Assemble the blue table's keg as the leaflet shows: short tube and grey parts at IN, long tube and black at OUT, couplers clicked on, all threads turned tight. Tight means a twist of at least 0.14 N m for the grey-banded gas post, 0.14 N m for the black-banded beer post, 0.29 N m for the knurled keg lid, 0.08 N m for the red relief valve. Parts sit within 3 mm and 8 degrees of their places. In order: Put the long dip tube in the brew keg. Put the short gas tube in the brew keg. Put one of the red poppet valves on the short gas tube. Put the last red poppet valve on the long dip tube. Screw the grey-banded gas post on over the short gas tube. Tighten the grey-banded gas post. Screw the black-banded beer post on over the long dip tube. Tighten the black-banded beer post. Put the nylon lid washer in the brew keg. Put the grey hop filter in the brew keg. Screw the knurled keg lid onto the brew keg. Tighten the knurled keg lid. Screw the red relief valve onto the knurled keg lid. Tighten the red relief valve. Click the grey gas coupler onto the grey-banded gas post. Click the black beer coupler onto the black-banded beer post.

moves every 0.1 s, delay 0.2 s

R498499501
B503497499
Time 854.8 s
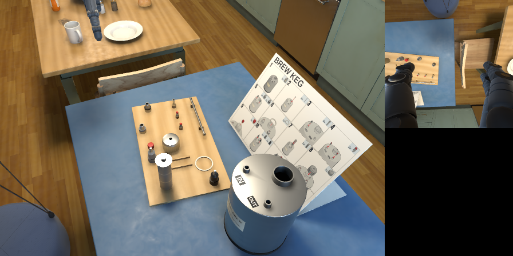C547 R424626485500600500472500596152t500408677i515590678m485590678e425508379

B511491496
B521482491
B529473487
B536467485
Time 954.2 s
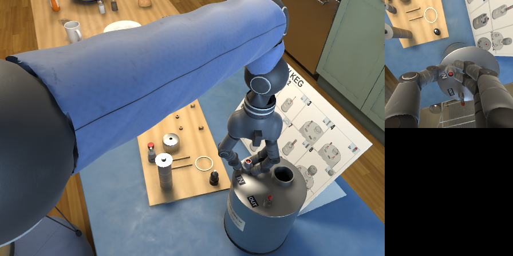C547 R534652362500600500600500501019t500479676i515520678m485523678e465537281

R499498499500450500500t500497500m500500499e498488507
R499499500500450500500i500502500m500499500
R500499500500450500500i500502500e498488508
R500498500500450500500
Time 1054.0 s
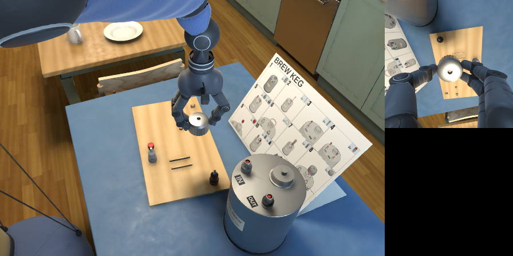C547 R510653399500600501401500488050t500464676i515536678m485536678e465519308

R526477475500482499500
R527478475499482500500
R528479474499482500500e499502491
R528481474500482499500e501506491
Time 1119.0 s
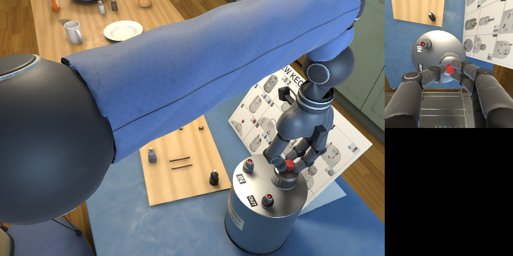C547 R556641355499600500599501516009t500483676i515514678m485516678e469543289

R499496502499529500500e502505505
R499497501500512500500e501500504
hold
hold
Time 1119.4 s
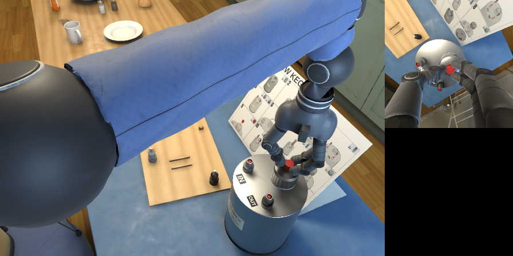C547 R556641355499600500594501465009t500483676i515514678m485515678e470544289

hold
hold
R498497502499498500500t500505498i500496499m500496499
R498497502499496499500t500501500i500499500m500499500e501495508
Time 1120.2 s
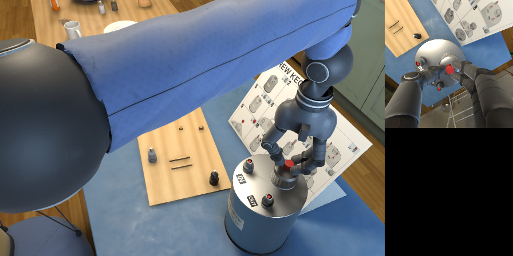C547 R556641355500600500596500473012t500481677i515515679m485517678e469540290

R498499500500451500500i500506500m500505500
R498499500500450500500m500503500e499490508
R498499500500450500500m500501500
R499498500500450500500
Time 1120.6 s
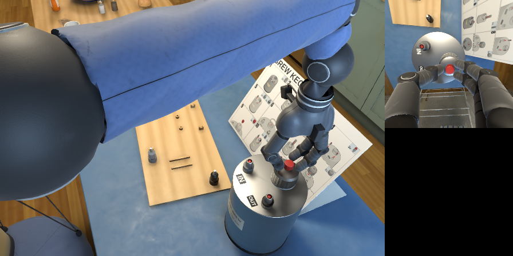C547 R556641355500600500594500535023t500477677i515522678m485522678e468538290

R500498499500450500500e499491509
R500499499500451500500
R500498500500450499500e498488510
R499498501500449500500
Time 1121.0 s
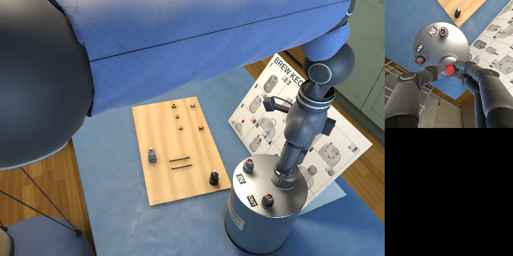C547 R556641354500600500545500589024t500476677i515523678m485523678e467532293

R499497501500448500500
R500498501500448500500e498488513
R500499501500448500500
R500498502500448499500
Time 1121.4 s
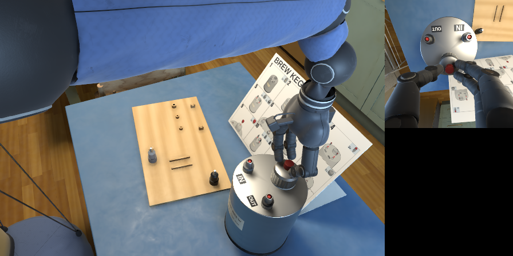C547 R556641354500600500471500596024t500476677i515523678m485523678e466526296

R500499501500448499500e498488515
R500498501500448500500
R499498502500449500500
R499498502501451500500
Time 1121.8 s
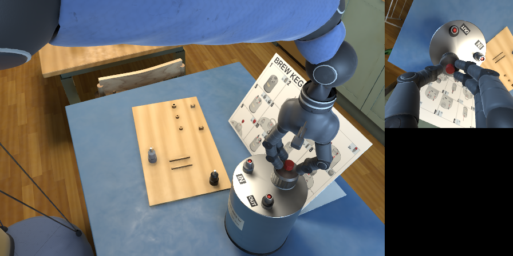C547 R557641354500600500412500548024t500476677i515523678m485523678e464518301

R498498502501452500500e499495511
R498498502500453499500e502501507
R498498502500453499500e503504503
R498498502500453500500e503505503
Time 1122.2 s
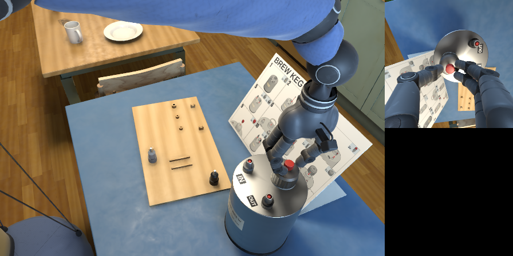C547 R557641355500600500403500476024t500476677i515523678m485523678e462513306

R498498502500453500500e503505503
R498498503500453500500e503505503
R497498502500452500500e503505503
R497499502500452500500e503506502
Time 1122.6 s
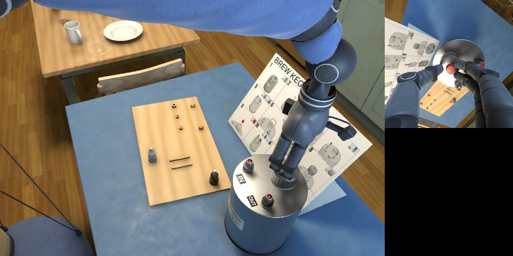C547 R557641356500600500441500419024t500476677i515523678m485523678e462512307

R497499501500453500500e503505502
R497498501500453500500e502504502
R497498501500453500500e502504502
R497498501500453500500e503505502
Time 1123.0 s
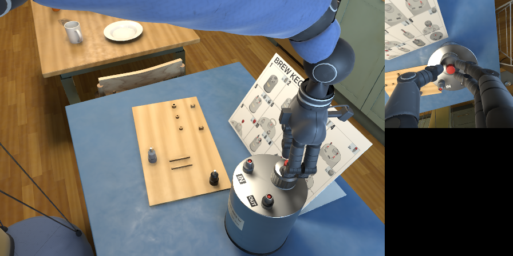C547 R556641356500600500517500401024t500476677i515523678m485523678e461512307

R498498500500452500500e503505501
R498499500500458500500e503505502
R498499500500476500500
hold
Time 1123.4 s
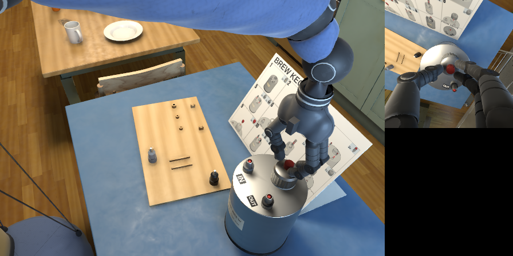C547 R556641356500600500570500429024t500476677i515523678m485523678e461512306

hold
Rt500502500i500498500m500499500
R498499500t500505500i500495500m500495500
Rt500505500
Rt500505500i500495500m500495500
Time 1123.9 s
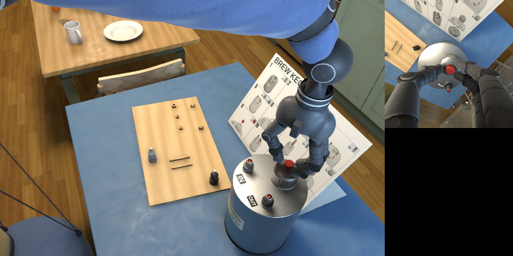C547 R556641356500600500579500439023t500477677i515522678m485522678e461512306

Rt500505500i500495500m500495500
Rt500505500i500495500m500495500
Rt500500499i500498500m500499500
Rt500504498i500497499m500497499
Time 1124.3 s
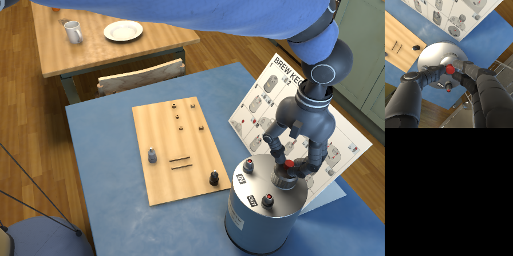C547 R556641355500600500579500439012t500482677i515517679m485517678e461512306

Rt500508496i500494497m500495497
Rt500511496i500492497m500493497
R499498501500504500500i500493497e505510499
R499497501500511500500e506515495
R499497501500523500500
R500497502500538500500
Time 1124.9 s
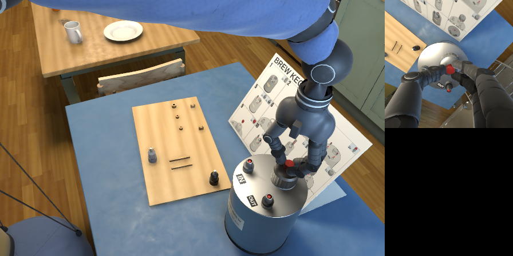C547 R556641356500600500576500435010t500483676i515515678m485516678e462514304

R501497502500549500500
R501497501500552500500
R501497501500552500500
R501497501499552500500
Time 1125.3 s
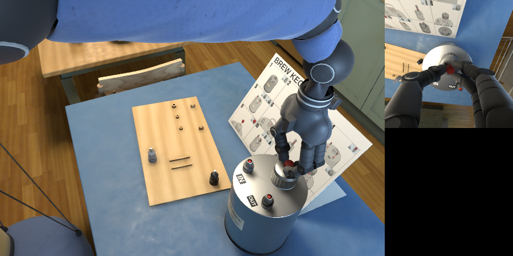C547 R556641356500600500527500404010t500483677i515515678m485516678e464521300

R501497500499552500500
R501497500500552499500
R501497500500552499500e506518496
R500497499500552500500
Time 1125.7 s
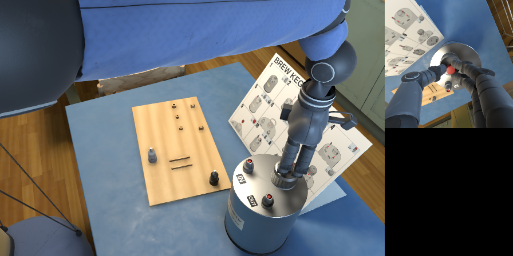C547 R557641356499600500461500408010t500483676i515515678m485516678e466527297

R500497499500552500500m500492497
R500497499499551500500
R499497499499550500500e505515501
R499497499500550500500
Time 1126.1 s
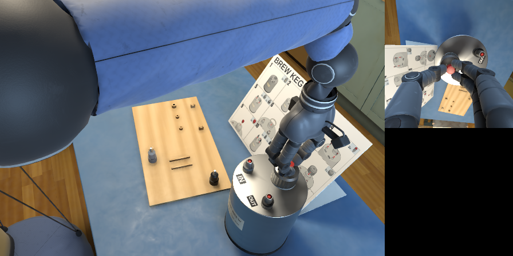C547 R558641355500600500407500462009t500484676i515515678m485517678e468533293

R498497499500550500500
R498497499500550500500
R498497500500549500500e503511501
R498497500499548500500
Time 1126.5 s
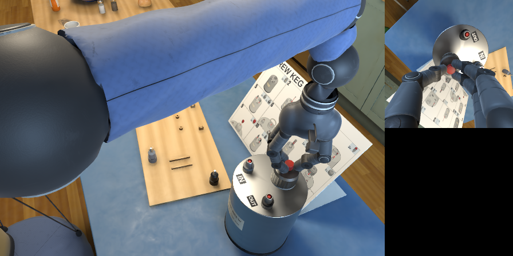C547 R558641354500600500406500535009t500484676i515515678m485517678e469539291

R498497500499548500500
R498497501500548500500e502508501
R497497501500547500500e501503502
R497497501500547500500e501501503
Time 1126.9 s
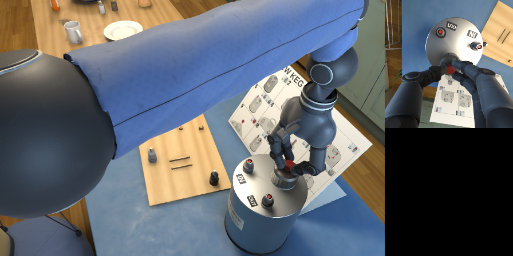C547 R557641354500600500461500592009t500485676i515516678m485518678e470544289

R498497501500547500500e501501503
R498497501500548500500e502503503
R498497502499548499500e502503504
R498497502499548499500e502503504
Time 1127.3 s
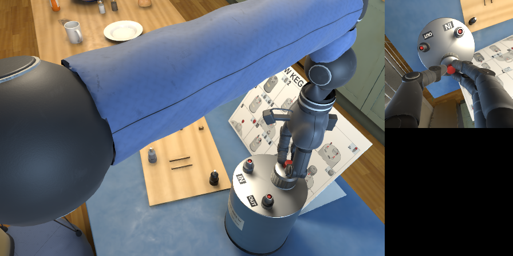C547 R556641354499600500530500595009t500485676i515515678m485517678e469543288

R498497502500547500500e502502505
R499497502500547500500e501502504
R499497502500548500500e502503505
R499497502500548500500e501501504
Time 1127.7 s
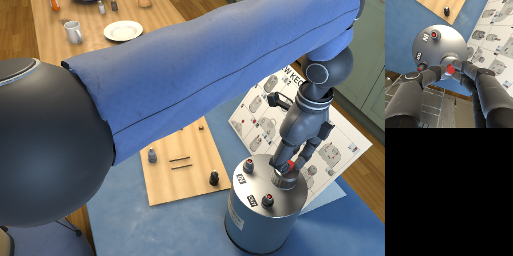C547 R556641354500600500580500560009t500484676i515515678m485517678e469544288

R499497502500548499500e502501505
R500497502500546499500e502501505
R499497501500531500500
R499497501500513500500
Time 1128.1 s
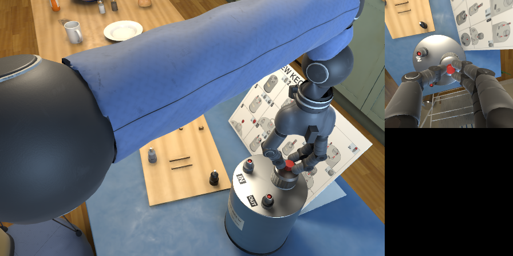C547 R555641355500600500600500493009t500484676i515515678m485517678e469543289

hold
hold
R499497501500498500500t500508497i500495498
R499498501500496500500t500503499i500498499m500497499e500494507
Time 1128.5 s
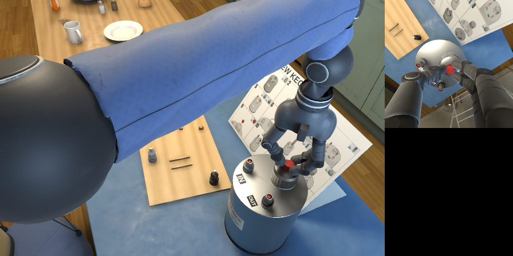C547 R556641355500600500594500465009t500484676i515514678m485517678e470544289

R499498501500490500500t500499500i500501500m500501500e499489508
R499497501500482499500t500498500i500502500m500502500
R499498500500468499500t500497500i500503500m500504500
R498498500500456500500t500497500i500504500m500504500
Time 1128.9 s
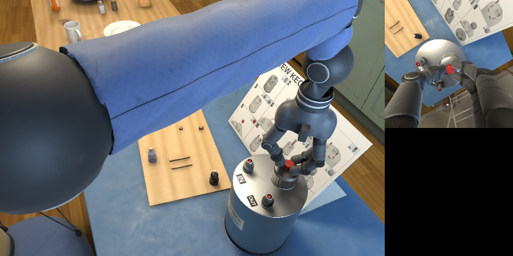C547 R556641355499600500596501471011t500483677i515515678m485517678e469540290

R498498500500450500500t500495500i500506500m500505500
R498498500500449500500m500503500
R499499500500449500500e499491508
R499498500500449500500
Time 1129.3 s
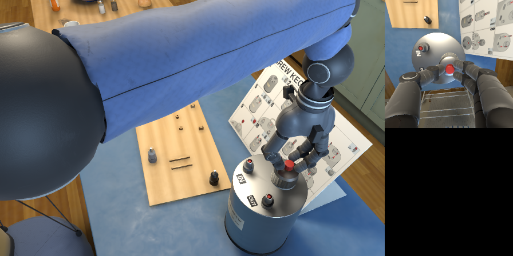C547 R556641355500600500592500538021t500478677i515520678m485522678e468536291

R499497500500450500500
R499499499500450500500e499489511
R500499500500449499500
R500498501500449499500
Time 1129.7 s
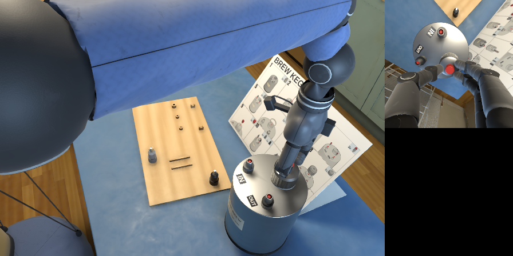C547 R556641355499600500541500591024t500476677i515522678m485523678e467530294

R500498501500449500500e499490513
R500498500500450500500
R499498501500450500500e498487515
R499498502500450500500
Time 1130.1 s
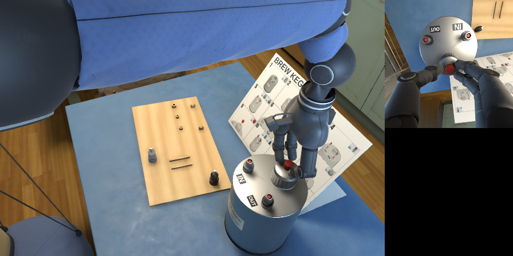C547 R557641354500600500467500594024t500476677i515523678m485523678e465524297

R500498502500449500500
R500498502500449499500e497488516
R499498502500450499500
R498498501500454500500
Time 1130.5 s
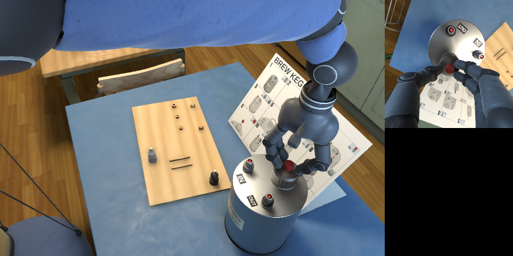C547 R557641355499600500416500554024t500476677i515523678m485523678e464519302

R498498502500470500500
hold
hold
hold
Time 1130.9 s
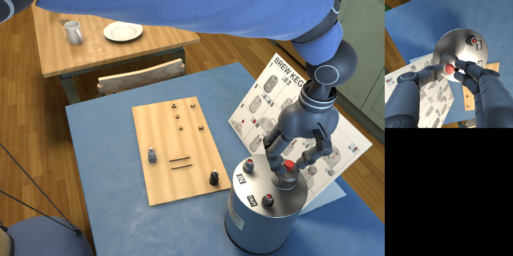C547 R557641355500600500400500493024t500476677i515523678m485523678e462513307

hold
R499499500t500505500i500496500m500496500
Rt500506500i500495500m500495500e505510498
hold
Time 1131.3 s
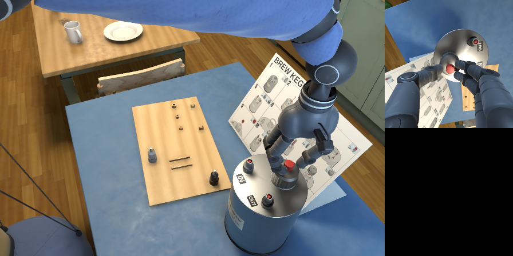C547 R557641355500600500400500493024t500476677i515523678m485523678e462513306

Rt500506500i500495500m500495500
Rt500506500i500495500m500499500
Rt500503500i500495500
Rt500502499i500499500m500498500
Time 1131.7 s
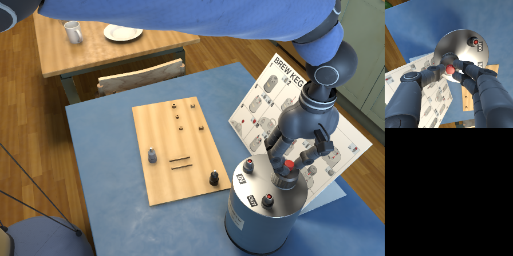C547 R557641355500600500400500493013t500482677i515517678m485518678e462514305

Rt500506497i500498498m500495498
R499499501500501500500t500510495i500495497m500492497
R498499500500507500500t500516493i500490495m500487495
R498499500500515500500t500521490i500485494m500483493
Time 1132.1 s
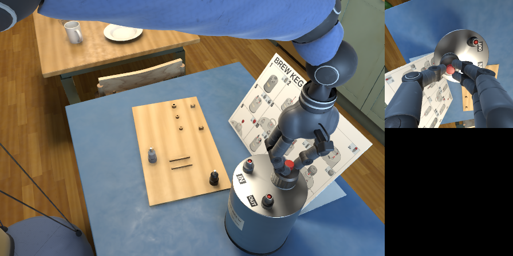C547 R558641355500600500400500493011t500483677i515516678m485518678e462514305

R498500500500523500500
R497501500500529500500t500522490i500485495m500482493
R497502500500533500500t500524488i500484493m500480492
R497502500500534500500t500527486i500482492m500478491
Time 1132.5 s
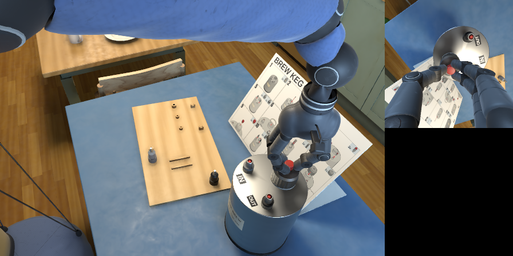C547 R558642354500600500402500519007t500485676i515514677m485517677e463516303

R497502500500533500500
R497501500500533500500
R497501501499533500500
R497502501499533501500
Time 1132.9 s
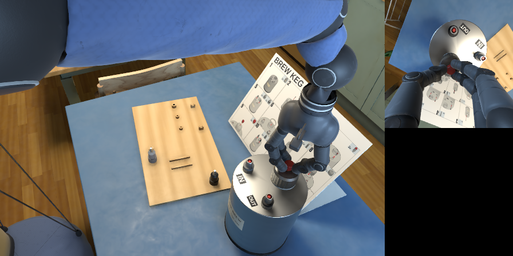C547 R557642354500600500423500564007t500485676i515513677m485516677e465522298

R497502501500533500500
R497501501500533500500
R497501501500533500500
R497501502500533500500
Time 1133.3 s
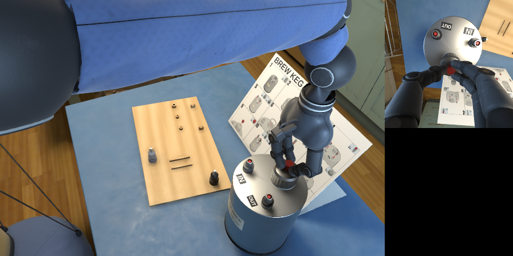C547 R557642354500600500468500595006t500486676i515513677m485516677e466529294

R497502502500531500500
R498502502500524500500
R498501502499517500500
R498501502499513501500
